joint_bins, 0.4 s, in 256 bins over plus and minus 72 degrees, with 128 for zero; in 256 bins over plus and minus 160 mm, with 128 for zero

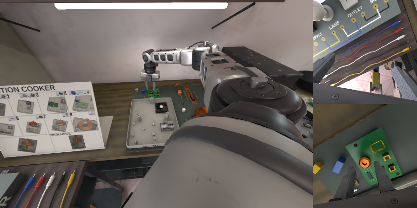R joints 79 65 -92 66 91 -77 -116, 473 -495 864, 0 0 -100, -89 -46 0, 35. L joints -29 129 35 107 122 -80 35, 403 295 1081, 0 0 -100, 0 -100 0, 110. Torso joints 410. Base. Head -52 45. Camera 90 -64 1285, 44 -56 -71, -79 -62 0

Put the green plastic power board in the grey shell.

128 124 127 125 126 125 128 82 128 128 128 128 128 128 128 255 128 128 128 128 128 128
